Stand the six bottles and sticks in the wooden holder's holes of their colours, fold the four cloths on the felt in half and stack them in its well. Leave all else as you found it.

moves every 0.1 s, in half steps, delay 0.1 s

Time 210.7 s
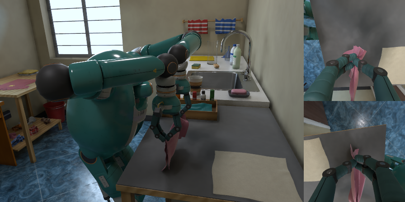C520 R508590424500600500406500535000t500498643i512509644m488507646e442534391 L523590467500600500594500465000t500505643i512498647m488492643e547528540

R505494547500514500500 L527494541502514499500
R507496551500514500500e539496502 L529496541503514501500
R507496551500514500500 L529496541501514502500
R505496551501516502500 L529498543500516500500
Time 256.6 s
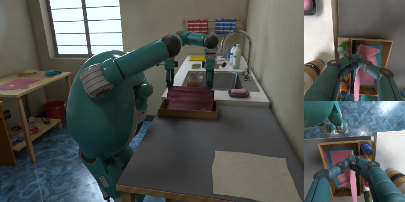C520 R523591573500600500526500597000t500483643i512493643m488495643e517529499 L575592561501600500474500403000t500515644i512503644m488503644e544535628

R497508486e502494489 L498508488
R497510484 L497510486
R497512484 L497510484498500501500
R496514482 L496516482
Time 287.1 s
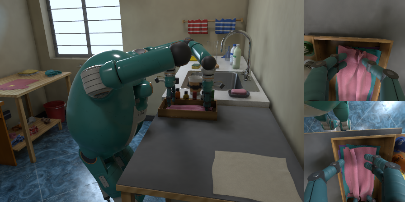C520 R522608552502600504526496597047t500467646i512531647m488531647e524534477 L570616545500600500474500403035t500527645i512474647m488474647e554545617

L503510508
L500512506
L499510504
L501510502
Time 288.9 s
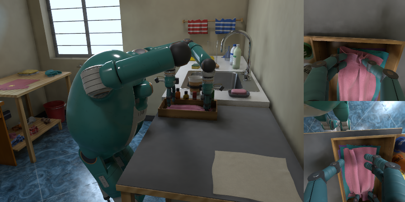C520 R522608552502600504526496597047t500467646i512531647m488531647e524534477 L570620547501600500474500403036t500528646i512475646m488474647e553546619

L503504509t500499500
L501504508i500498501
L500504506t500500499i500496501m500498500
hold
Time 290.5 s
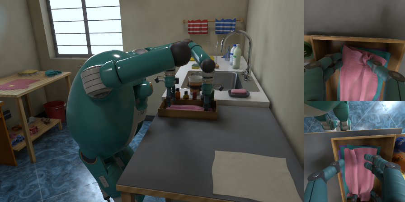C520 R522608552502600504526496597047t500467646i512531647m488531647e524533477 L570620547500600500474500403060t500540645i512462646m488464646e553546619

L498502494
Lt500503500
L499502498t500498500i500503500m500503500
L500498500t500491499i500507499m500507499
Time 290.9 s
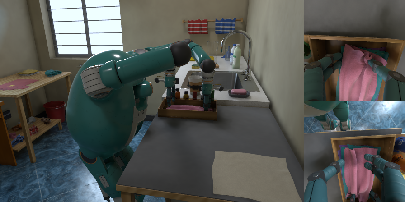C520 R522608552502600504526496597047t500467646i512531647m488531647e524534477 L569620547500600500474500403063t500542645i512462646m488462646e553546618

L500494500t500485498i500511499m500512499
L500488500t500488499m500509499
L499484498i500507500m500507500
L499480496t500497500i500505500m500504500
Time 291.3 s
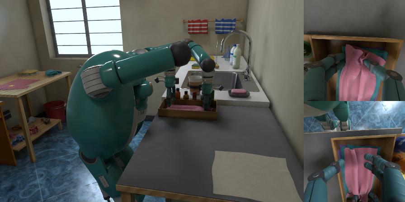C520 R522608552502600504526496597047t500467646i512531647m488531647e524534477 L569618547500600500474500403040t500529644i512471646m488472646e553545618

L499478496m500503500
L498474494
L500472494t500510501i500489501m500489501
L500474494t500512501i500486501m500486501
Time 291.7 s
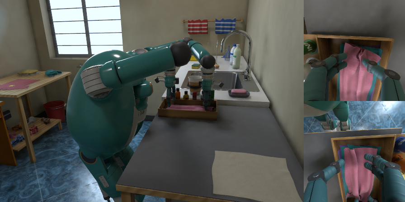C520 R522608552502600504526496597047t500467646i512531647m488531647e524533477 L569613546501600500474500403035t500527644i512475646m488475646e553543618

L498478494i500488501
L499486496
hold
hold
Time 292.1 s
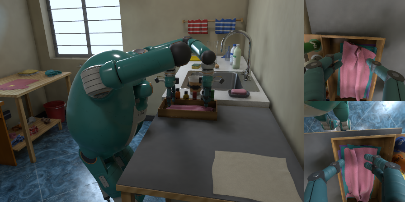C520 R522608552502600504526496597047t500467646i512531647m488531647e524533477 L569609545500600500474500403060t500539645i512462647m488462647e553542617

hold
R498504501498500501500t500509500i500492500m500491500 L501504496t500492500i500509500m500509500e502494493
R496506499t500513500i500488500m500488500 L501506491504500499500t500488500i500512500m500512500
R493510498498500501500t500509500i500492500m500492500 L503508490t500488500i500512500m500512500
R493512498t500505498m500496499 L504510488t500489500i500512500m500512500
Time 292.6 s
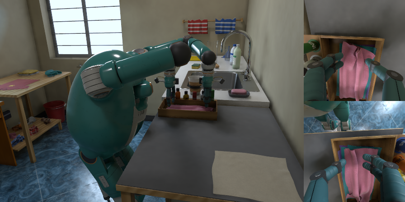C520 R521609552501600503526497597030t500476646i512523647m488523647e524534478 L569610543501600502474502403044t500531645i512470647m488470647e554541615

R493514498t500503500i500497500m500497500 L504514488t500497499i500503499m500503499
R493514498502500499500t500503499i500498499m500498499 L503514490502500499500t500498500i500503500m500503500
R496516499t500506499i500496499m500496499 L502516493t500499500i500502500m500502500
R497516499t500501500i500499500m500499500 L501516496t500495499i500505499m500504499
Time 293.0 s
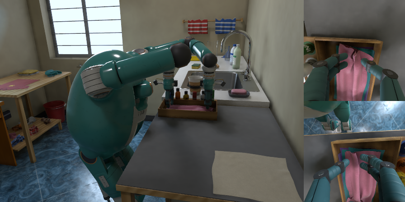C520 R520612551501600503526497597022t500481645i512520646m488520646e524536478 L570612541501600503474503404031t500525645i512477647m488477646e556543612

R498518501t500503499i500498500m500498500 L501518497t500501500i500501500m500501500
R500518500t500499500i500501500m500501500 L500518500t500497499i500503499m500502499
R500516500t500498501i500500501m500500501 L500516500t500499501i500500501m500501500
R500514500 L499514498t500499500i500501500
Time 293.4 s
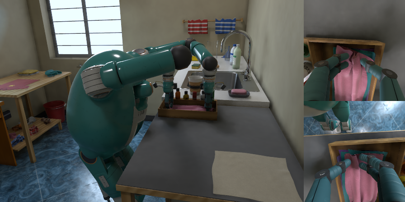C520 R520616551501600503526497597019t500483644i512519646m488519646e525538478 L570616541501600503474503403026t500522644i512480646m488479646e556545611

R500512500 L499512498t500496499i500504499m500503499
R500510500i500499500 L500510500t500499500i500501499m500500501
Lt500501501i500499500
hold
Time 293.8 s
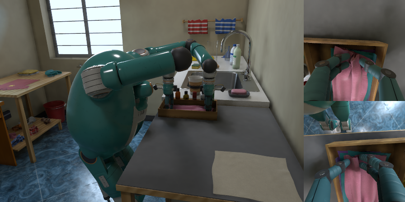C520 R520618551501600503526497597021t500481646i512519647m488519647e525539478 L570619541501600503474503404022t500520644i512482646m488480646e557546611

Rt500504500i500495500m500495500 Lt500498501i500503501m500503500
Rt500505500i500494500m500494500 Lt500496500m500505500
Rt500505500m500494500 Lt500495500i500504500m500505500
Rt500505500i500494500m500494500 Lt500495500i500505500m500505500
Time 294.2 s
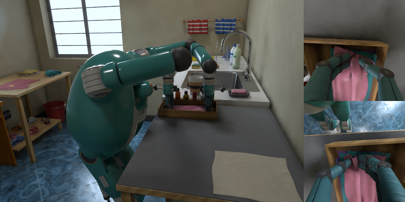C520 R520618551501600503526497597012t500485646i512514647m488514647e525539478 L570619541501600503474503403017t500518645i512484647m488483647e557546611

Rt500505500i500494500m500494500 Lt500495500i500505500m500505500
Rt500505500i500494500m500493500 Lt500495500i500505500m500505500
Rt500505500i500494499m500493499 Lt500495500i500505500m500505500
Rt500506500i500493499m500493499 Lt500495500i500505500m500505500
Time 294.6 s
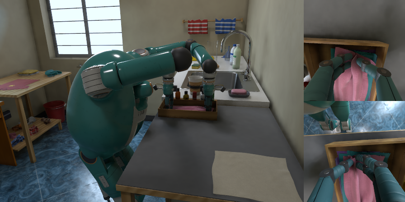C520 R520618551501600503526497597002t500490646i512510648m488508648e525539478 L570619541501600503474503403006t500512646i512489647m488489647e557546611

Rt500506499i500493499m500493499 Lt500495500i500505500m500506500
R500502500t500502499i500492499m500493499 Lt500495500i500506500m500506500
Rt500506498i500495498m500497499 Lt500495500i500506500m500506500
Rt500510496i500492496m500495497 Lt500494499i500507499m500507499
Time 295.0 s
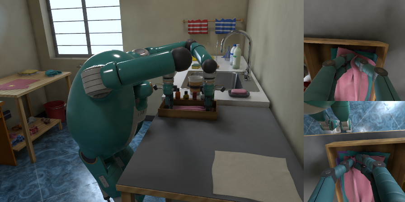C520 R520618551501600503526497597000t500490647i512508649m488505648e525539478 L570619541501600503474503403000t500509647i512493648m488493648e557546611

Rt500513495i500490495m500493496 Lt500497498i500504498m500504498
Lt500492497i500507497m500507497
Lt500489495i500509496m500509496
Lt500488495i500510496m500510496
hold
Li500509496
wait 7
R500500500
hold
hold
L500498500
hold
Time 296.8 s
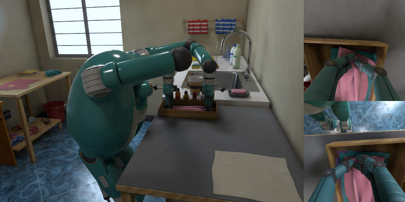C520 R520618551501600503526497597000t500492646i512509648m488505647e525539478 L570619541501600503474503403000t500508647i512495647m488494648e557546611

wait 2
Rt500516492i500485493m500488494 Lt500483492i500513494m500513494
Rt500523487i500480490m500483491 Lt500477487i500518491m500519490
Rt500523487 L500504500t500476487
R501502502t500523487i500480490m500483491
R501504502 L501506502t500477487i500518491
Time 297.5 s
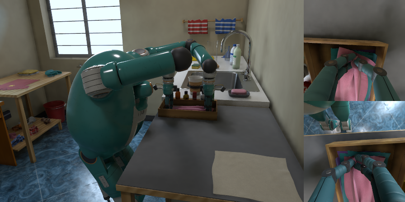C520 R520618551501600503526497597000t500493646i512508648m488505647e525539478 L570619540501600503474503404000t500507646i512495647m488494647e557546611

R500506500 L501508502
L500508500
hold
L501506504
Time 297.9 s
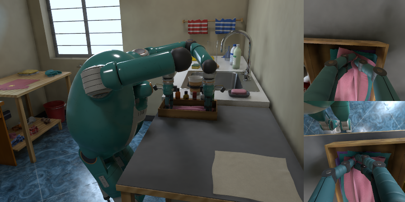C520 R520619551501600503526497597000t500493645i512508648m488505647e525539478 L570619540501600503474503404000t500507646i512496647m488494647e557546611

L502506506
R501504502 L503506508
L503506509
L503506514
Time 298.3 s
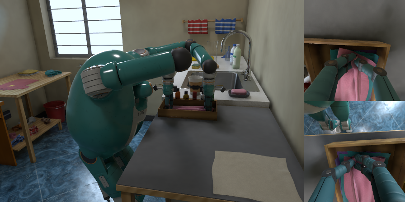C520 R520619551501600503526497597000t500493645i512507648m488505647e525539479 L570619541501600503474503403000t500507646i512496647m488495647e556546612

L503506514
R501504502 L505506513
L505506513
R501504504 L503506514
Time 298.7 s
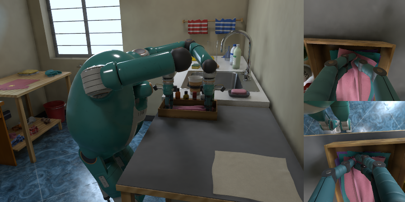C520 R520619551502600503526497597000t500493645i512507648m488505647e525539479 L571619544501600503474503404000t500507646i512496647m488495647e555546614

L502506512
L503506509
L503506508
R501502502 L502504506
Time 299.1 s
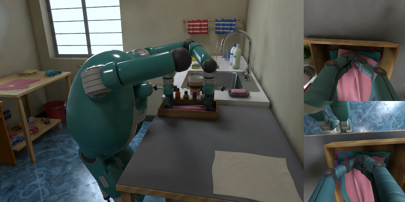C520 R520619552502600503526497597000t500493645i512507648m488505647e525539479 L571619545501600503474503404000t500507646i512496647m488495647e555546615

R501498502 L501500504
R501492504 L501492504
R501486504 L501484504
R503480509 L501476504
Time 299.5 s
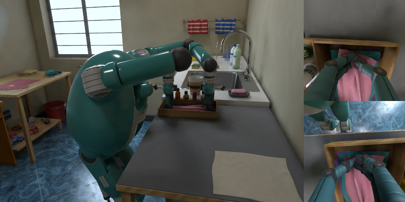C520 R520617552501600503526497597000t500493645i512507648m488505647e525539479 L571617546501600503474503403000t500507646i512496647m488495647e554545616

R505474513498500501500 L501472504498500501500
R505470520 L502470506
R506468523498500501500 L503470509498500501500
R506470523496500501500 L503468509
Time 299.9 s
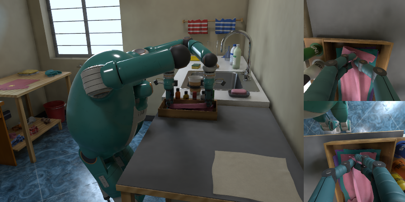C520 R521611556501600502526498597000t500493645i512507648m488505647e524536483 L572611547501600501474502403000t500507646i512496647m488495647e553542618

R506470523e491482524 L501470508498500501500
R505474520 L502474506e492480507
R503478514 L501480504498500501500e493484504
L501486502
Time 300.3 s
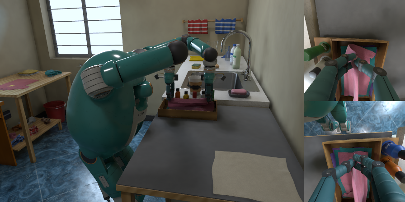C520 R522604560500600501526499597000t500494645i512504647m488505647e522533487 L572605549501600500474500403000t500507646i512496647m488495647e551539620

R501498502
hold
hold
R501494502 L501494502
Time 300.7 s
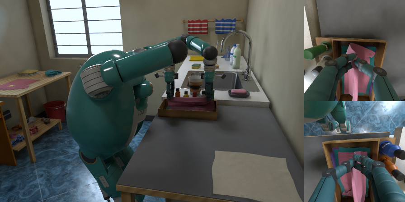C520 R522604561500600501526499597000t500494645i512504647m488505647e522533487 L572604549500600500474500403000t500507646i512496647m488495647e551539620

R502490506 L502488506
R503484508 L503484508
R501480510 L503480509
R501476510 L503476509
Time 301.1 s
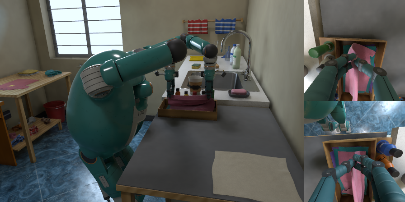C520 R523601562501600501526499597000t500494645i512504647m488505647e521531488 L573601551501600500474500403000t500507646i512496647m488495647e550538622

R501474510498500501500 L503474509
R501472510 L503472509
R503472509 L501470510
R503470508 L501470508
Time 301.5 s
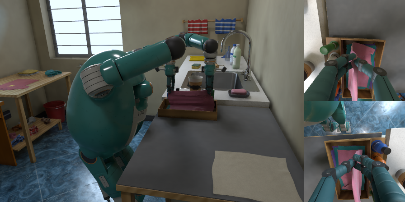C520 R523595564500600500526500597000t500494645i512504647m488505647e520529491 L573595553501600500474500403000t500507646i512496647m488495647e548535623

R502468506 L502470506
R500468506 L501470504
R499470504 L501470504
R501474502 L501474504
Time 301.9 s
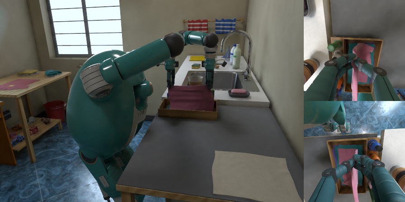C520 R523588566500600500526500597000t500494645i512504647m488505647e519526491 L573588554501600500474500403000t500507646i512496647m488495647e547533624

R501476502 L499478503
R501480502 L499482503
R501484502 L501486502
L500492500501498502500
